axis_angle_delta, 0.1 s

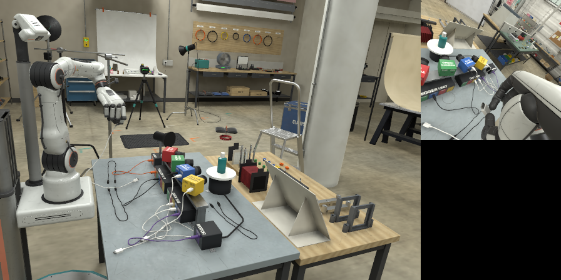R 317 219 372, 1 0 -100, 47 -88 1, 2, tips 24 50 154, 26 81 156, 9 64 89, -14 61 79, -31 60 72. Base. Camera 141 -1392 836, 38 87 -31, 92 -38 8

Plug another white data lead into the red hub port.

position: 0.8 -3.2 -4.2; rotation: -0.03 0.14 -0.99 4.3; gripper: 0.0; thumb: 0.1 0.7 -0.3; index: 0.1 -0.7 -0.4; middle: 0.0 -0.1 0.0; ring: 0.0 0.0 0.0; little: 0.1 0.0 0.0
